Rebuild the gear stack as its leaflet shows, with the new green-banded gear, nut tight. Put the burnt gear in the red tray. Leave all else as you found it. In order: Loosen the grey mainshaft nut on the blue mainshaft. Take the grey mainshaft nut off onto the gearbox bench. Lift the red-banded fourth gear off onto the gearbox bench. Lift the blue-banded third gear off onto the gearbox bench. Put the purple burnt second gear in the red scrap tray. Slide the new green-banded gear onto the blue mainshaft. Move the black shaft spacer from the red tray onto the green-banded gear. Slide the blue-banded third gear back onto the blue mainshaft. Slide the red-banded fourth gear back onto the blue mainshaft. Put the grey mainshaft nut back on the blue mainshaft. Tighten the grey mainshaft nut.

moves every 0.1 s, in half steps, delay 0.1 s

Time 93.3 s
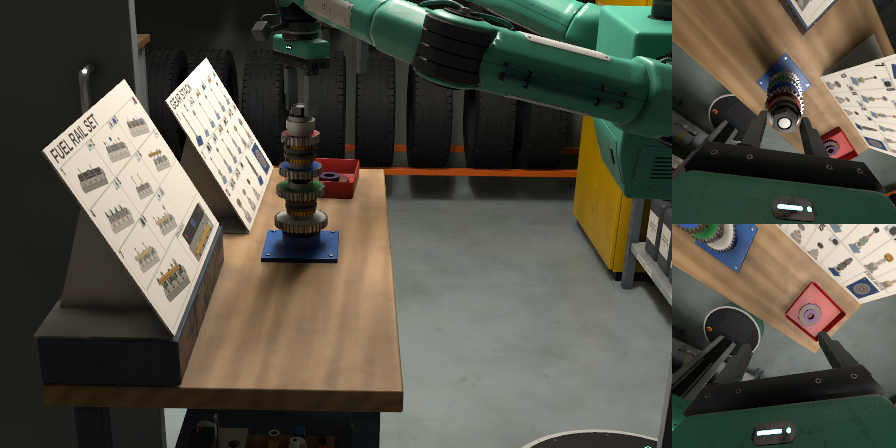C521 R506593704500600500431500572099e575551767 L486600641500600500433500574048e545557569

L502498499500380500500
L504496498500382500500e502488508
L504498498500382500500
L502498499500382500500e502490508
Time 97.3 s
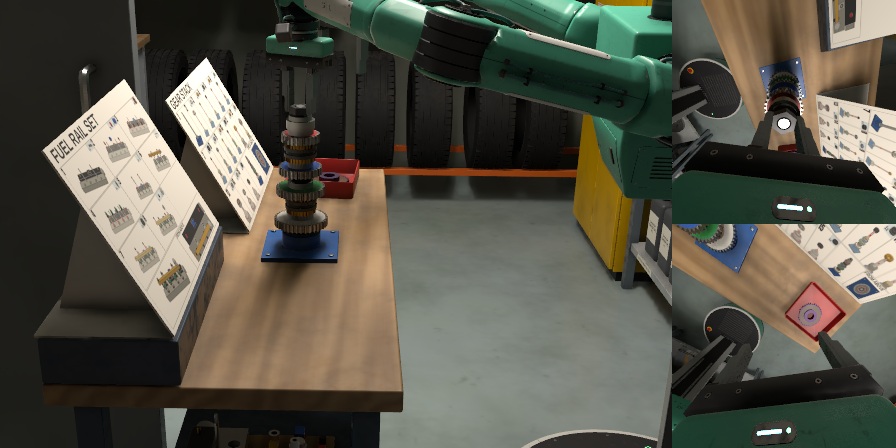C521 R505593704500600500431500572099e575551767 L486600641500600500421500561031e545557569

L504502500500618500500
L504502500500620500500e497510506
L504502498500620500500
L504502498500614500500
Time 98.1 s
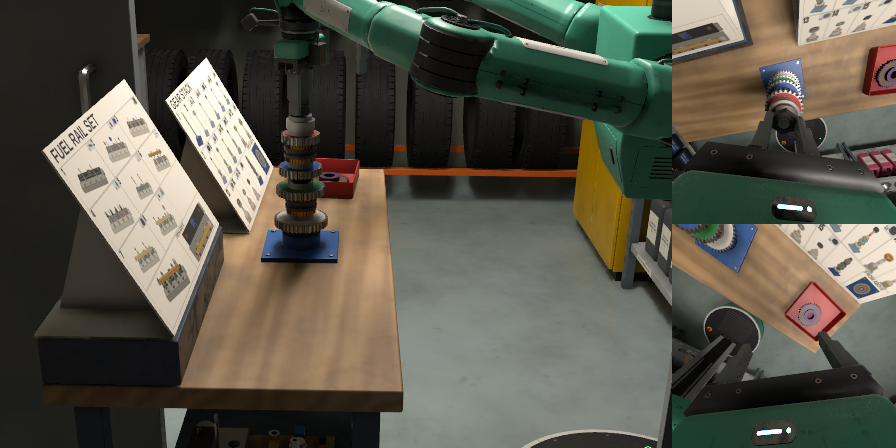C521 R506593704500600500431500572099e575551767 L486600641500600500542500591031e544560569

L504502498500498500517
hold
L504500498
hold
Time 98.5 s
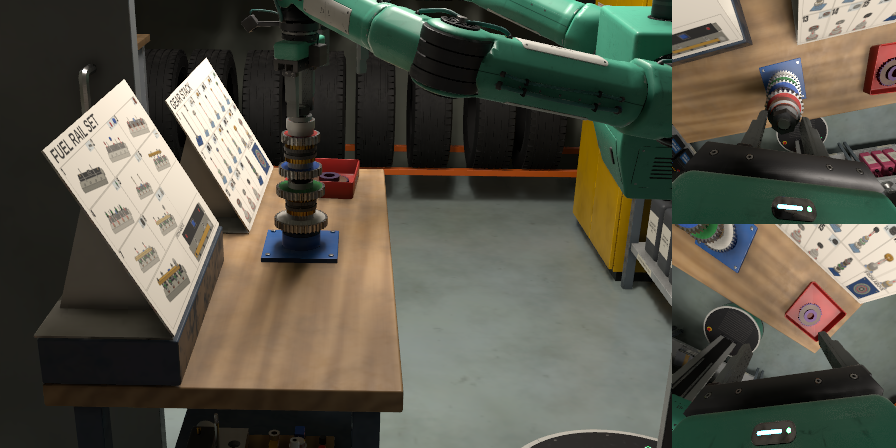C521 R506593704500600500431500572099e575551767 L486601641500600500542500591048e544560569

L504498500500496500500
L502498499500460500500e501492506
L502498499500414500500
L502496499500388500500
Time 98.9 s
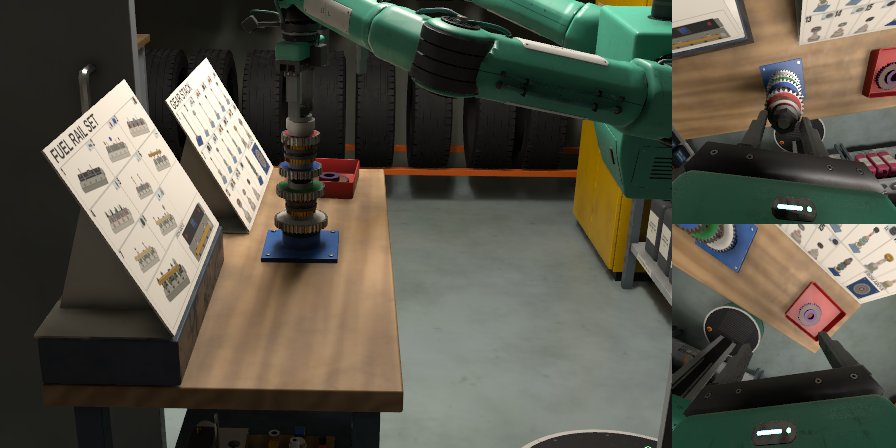C521 R506593704500600500431500572099e575551767 L486601641500600500523500597048e544559569

L504498500500382500500e501492506
L504498498500380500500
L504496498500380500500e501490506
L502498499500382500500
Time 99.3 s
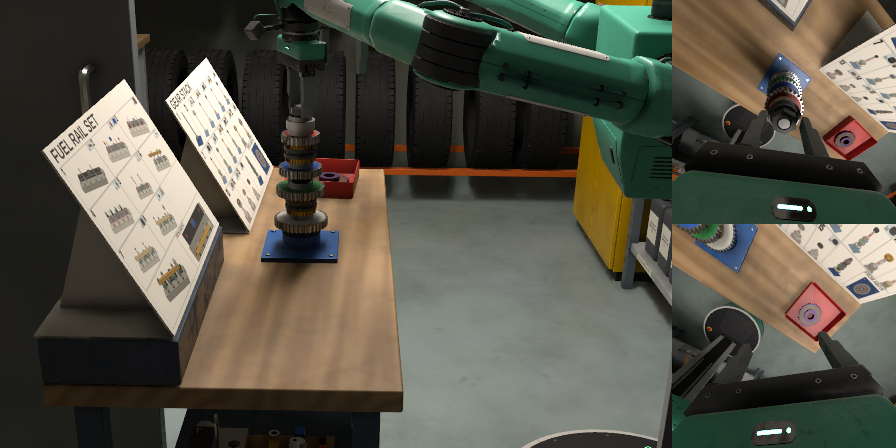C521 R506593704500600500431500572099e575551767 L486600641500600500440500580048e545557569

L502496499500382500500e502490508
L502498499500380500500
L504496498500382500500e502488508
L504498498500382500500
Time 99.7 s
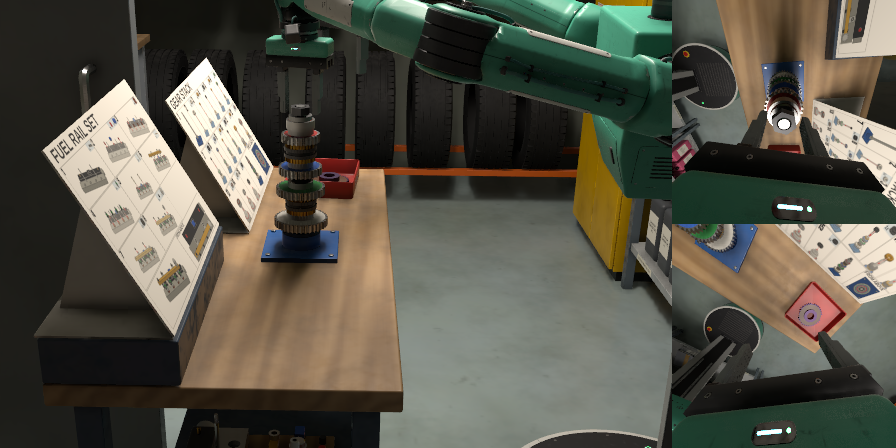C521 R506593704500600500431500572099e575551767 L486600641500600500400500506048e546554569

L502498499500382500500
L503500501500382500500e501490511
L503498501500380500500
L504496498500380500500e501486511
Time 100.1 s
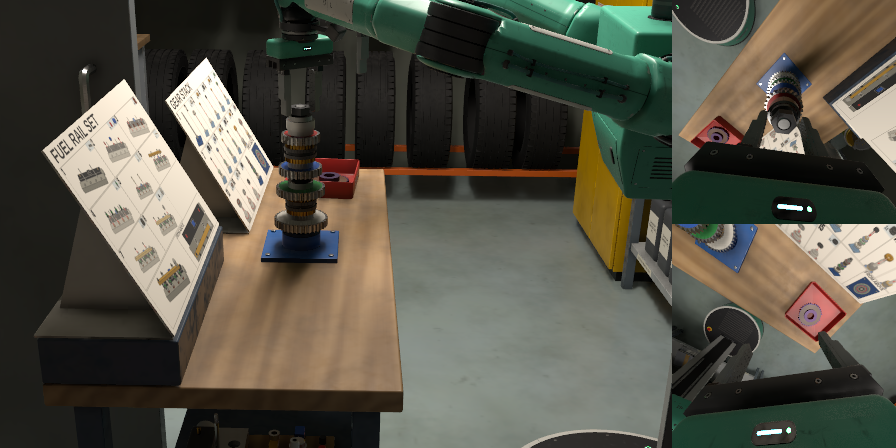C521 R505593704500600500431500572099e575551767 L486600641500600500431500428048e546552569

L504496498500382500500
L504498498500382500500e503486510
L504498500500382500500
L502496499501382502500
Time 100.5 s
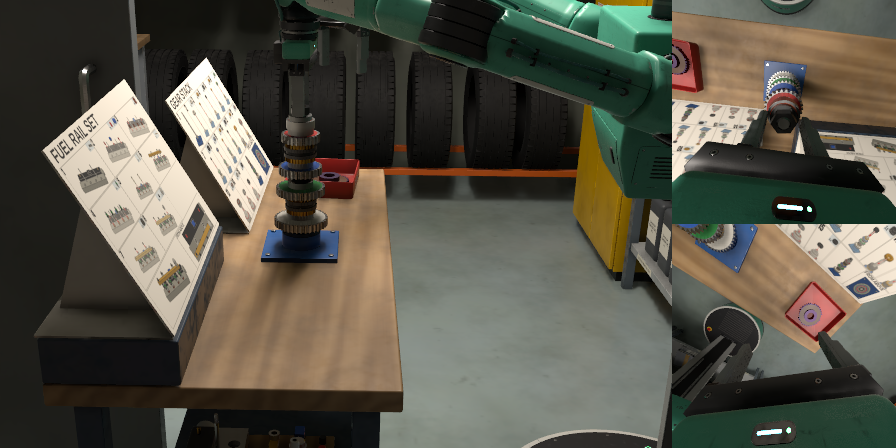C521 R506593704500600500431500572099e575551767 L486600641500600500500500400048e547549570

L502498499501380502500e503486510
L504500498500382500500
L504496498500380500500e505482513
L502498499500380500500
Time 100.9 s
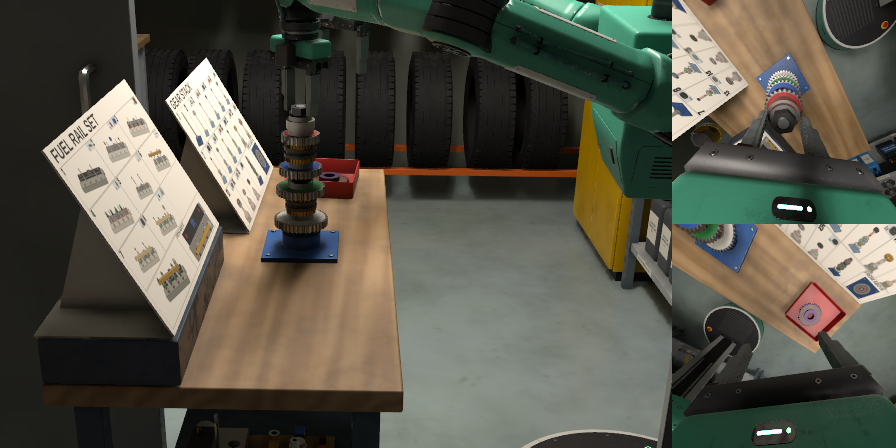C521 R506593704500600500431500572099e575551767 L486600641500600500577500436048e549545571

L502496499500384500460e505486513
L502498499501422502460
L504500498501466502464
hold
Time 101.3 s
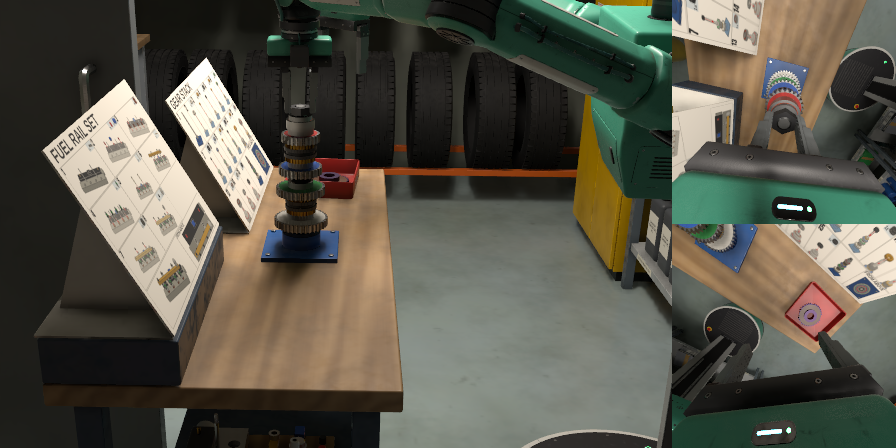C521 R505593705500600500431500572099e575551767 L486600641500600500600500509031e550541572

L504500498500504500500
L504500498500542500500
L504500498500588500500e492518502
L504500498500614500500
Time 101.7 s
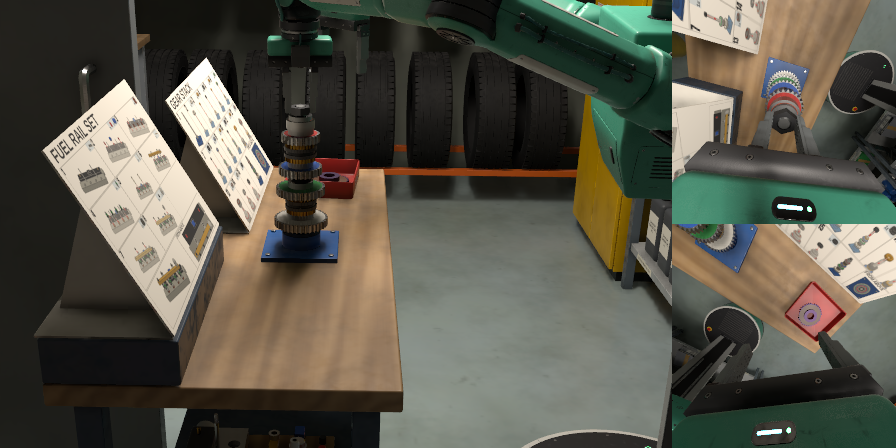C521 R506593704500600500431500572099e575551767 L486600641500600500600500490031e549543571

L504500498500620500500e491524500
L504500498500620500500
L504500498500620500500e491524500
L504500498500620500500
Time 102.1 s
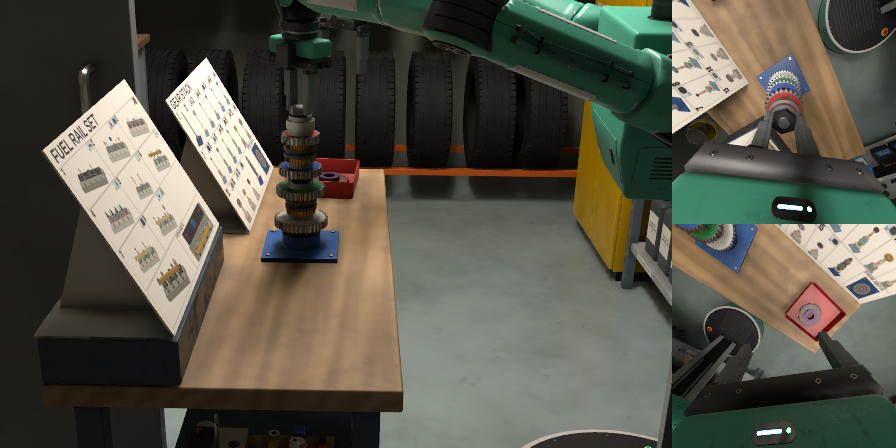C521 R506593704500600500431500572099e575551767 L486600641500600500557500418031e548547570

L504500498500622500500e490520503
L504500498500620500500
L504500498500620500500e493520504
L504502498500620500500
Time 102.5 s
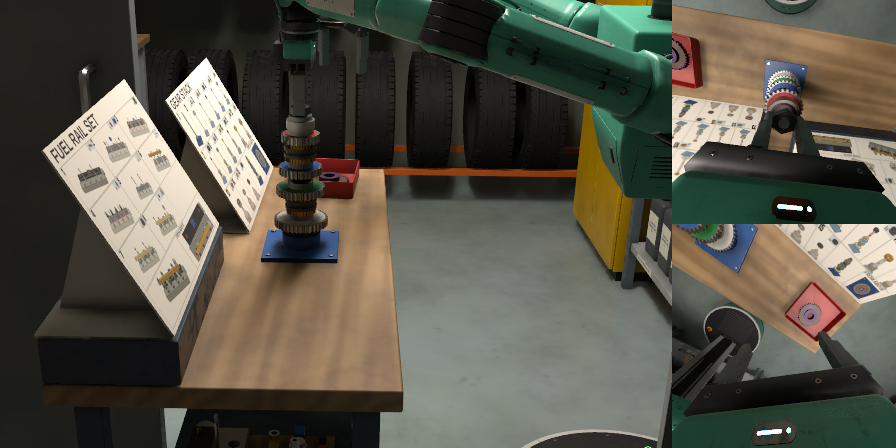C521 R506593704500600500431500572099e575551767 L486600641500600500472500404031e547551569

L504502498500620500500e493520504
L504502498500620500500
L504502498500620500500e494514506
L504502498500620500500
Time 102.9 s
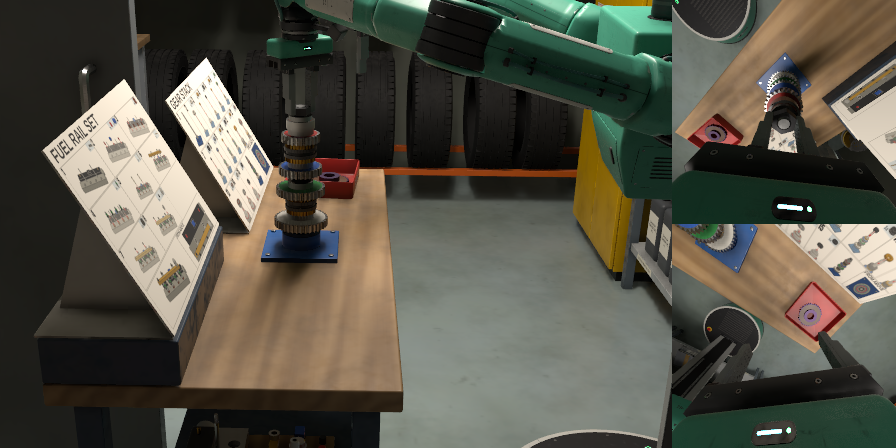C521 R506593704500600500431500572099e575551767 L486600641500600500408500461031e546554569

L504502500500620500500
L504502500500620500500e494518506
L504502500500620500500
L504502500500620500500e495512507
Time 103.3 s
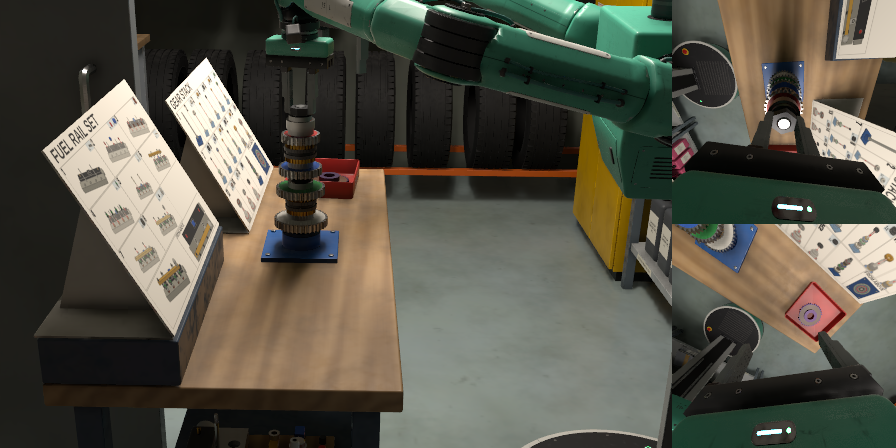C521 R505593704500600500431500572099e575551767 L486600641500600500412500547031e545556569

L504502498500618500500
L504502498500602500500
L504502498500582500500
L504502498500550500500e498504505
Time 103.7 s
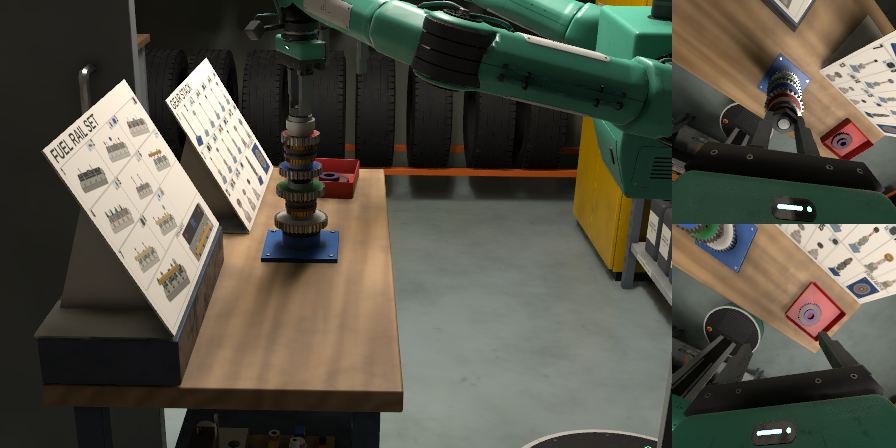C521 R506593704500600500431500572099e575551767 L486600641500600500469500595033e544559569

L504500500500524500500
hold
L504500498
L504500498500504500526
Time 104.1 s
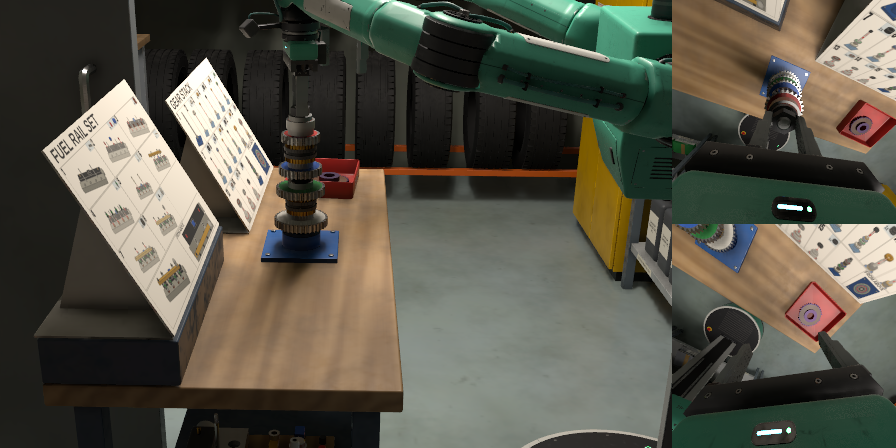C521 R506593704500600500431500572099e575551767 L486600641500600500483500599034e545558569

hold
hold
hold
L504496498
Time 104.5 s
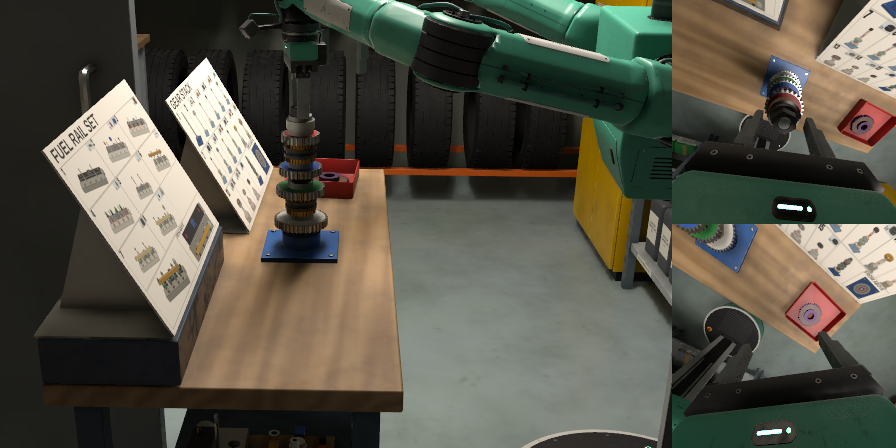C521 R506593704500600500431500572099e575551767 L486601641500600500485500599060e545558569

L504476498
L504448498
L510430481
L520430456
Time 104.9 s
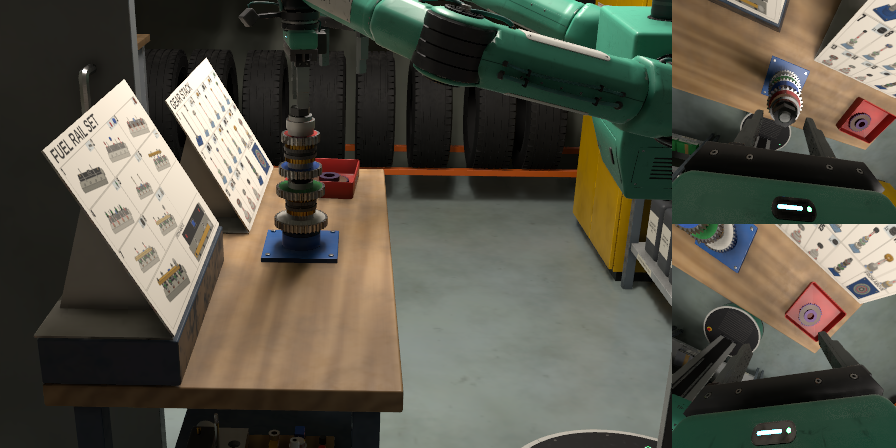C521 R505593705500600500431500572099e575551767 L487592640500600500485500599060e546555569

L528454424e521482437
L534482403e525496414
L538502392e530510403
L538506392e535514404
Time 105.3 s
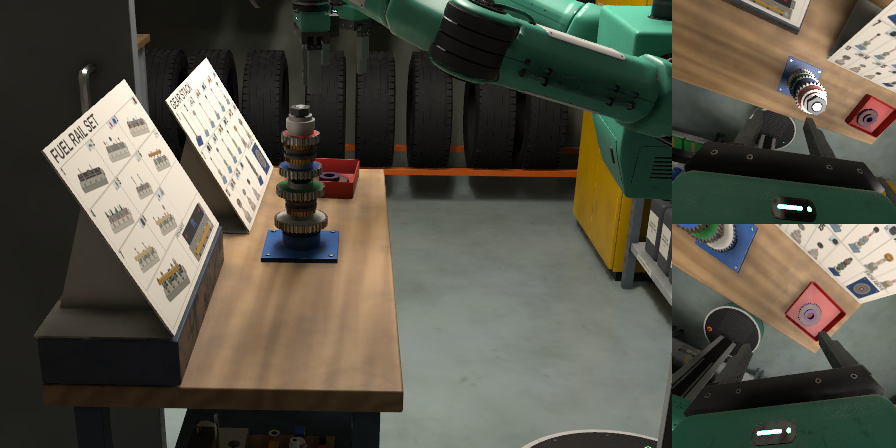C521 R506593704500600500431500572099e575551767 L493587621500600500485500599060e552553551

L539504393e538514410
L540502395e543516414
L536502406e540516427
L529504421e535516443
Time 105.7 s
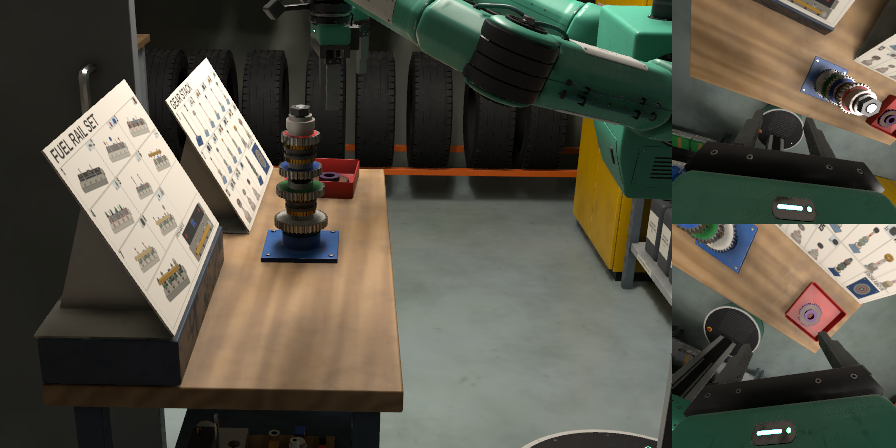C521 R506593704500600500431500572099e575551767 L500587602500600500485500599060e559555535

L518502452
L509500482
hold
hold
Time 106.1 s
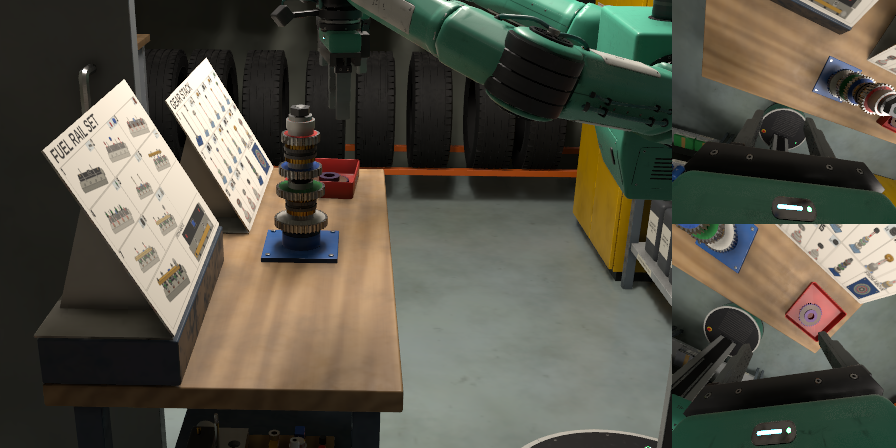C521 R505593704500600500431500572099e574551767 L503588593500600500485500599060e565557527

hold
hold
hold
L504498503
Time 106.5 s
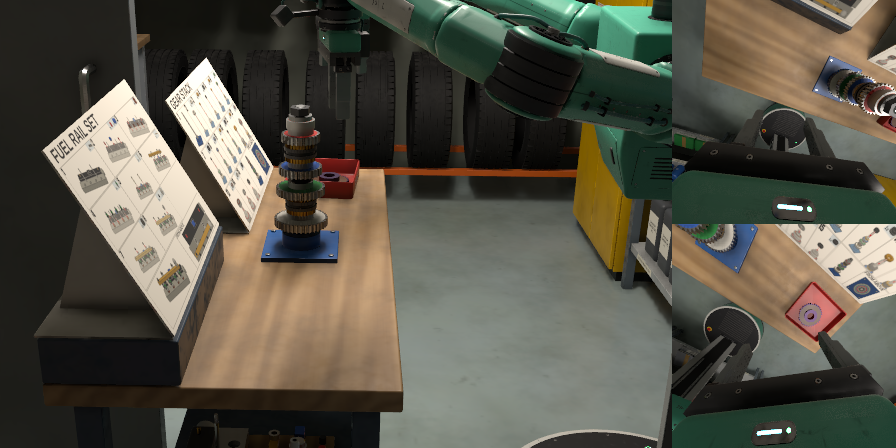C521 R506593704500600500431500572099e574551767 L503588593500600500485500599060e565557527

hold
hold
hold
hold
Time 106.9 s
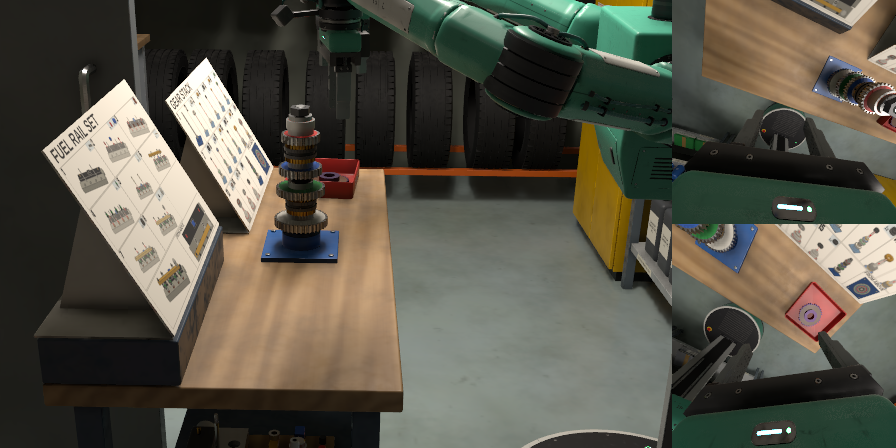C521 R506593704500600500431500572099e574551767 L503588593500600500485500599060e564557527

hold
hold
hold
hold
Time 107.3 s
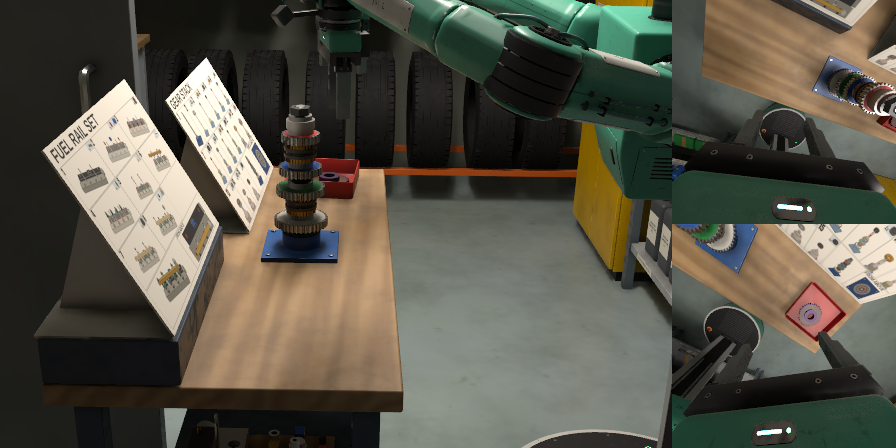C521 R506593704500600500431500572099e574551767 L503588593500600500485500599060e564557527

hold
hold
hold
hold
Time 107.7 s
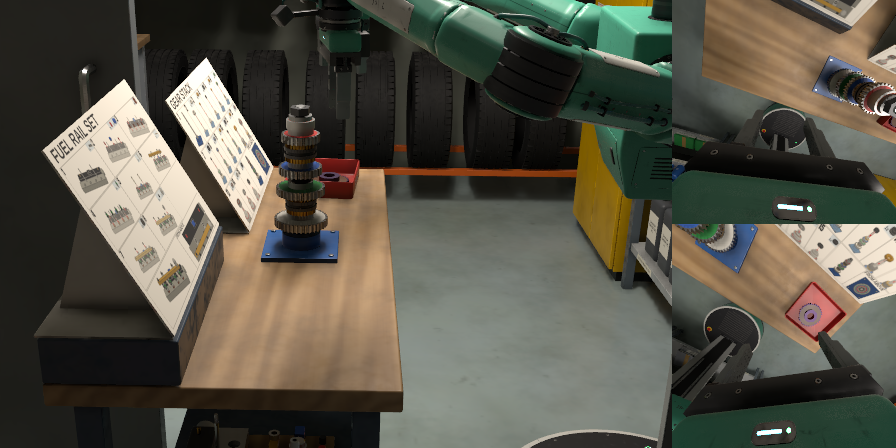C521 R506593704500600500431500572099e574551767 L503588593500600500485500599060e564557527

done
